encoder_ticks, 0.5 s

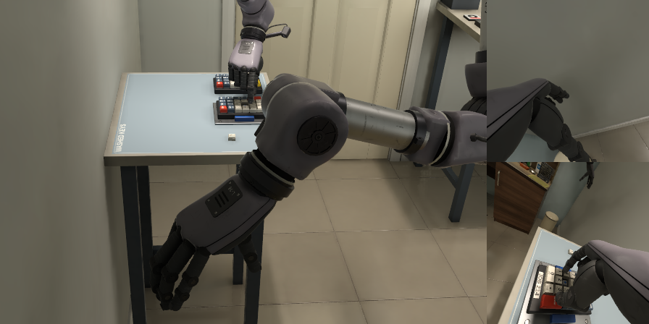R joints -56 60 103 119 -25 -99, 121 -411 57, 2 7 -100, 59 81 6, 23, tips 15 19 124, 23 71 126, 5 44 71, -11 41 62, -27 38 56. L joints 1 25 109 21 -71 8, 487 386 214, 0 0 -100, -100 0 0, 96, tips 15 12 123, 26 -105 124, 5 -106 125, -16 -106 122, -40 -102 103. Torso joints 627. Base. Camera 656 912 700, -32 -80 -51, -94 35 4
1413,2730,3222,3399,1762,916,23,15,19,124,23,71,126,5,44,71,-11,41,62,-27,38,56,2055,2333,3283,2289,1244,2141,96,15,12,123,26,-105,124,5,-106,125,-16,-106,122,-40,-102,103,627,0,0,2048

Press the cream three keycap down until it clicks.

1477,2675,3174,3387,1668,919,18,15,23,124,23,69,126,5,43,74,-12,41,66,-27,38,59,2055,2336,3283,2291,1244,2142,96,15,12,123,26,-105,124,5,-106,125,-16,-106,122,-40,-102,103,627,0,0,2048
